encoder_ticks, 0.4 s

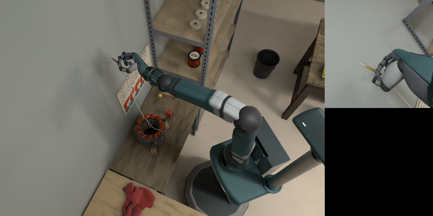R joints 55 -1 106 -15 83, 441 -485 1650, 95 -32 -7, -31 -94 11, 0, tips 18 36 107, 20 52 108, 7 45 63. Torso joints 867. Base. Camera 443 246 2517, -11 -46 -88, -94 35 -6
2676,2034,3252,1872,2987,0,18,36,107,20,52,108,7,45,63,867,0,0,2048

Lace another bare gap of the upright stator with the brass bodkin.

2691,2062,3343,1896,2512,0,19,41,104,20,47,106,7,45,63,867,0,0,2048
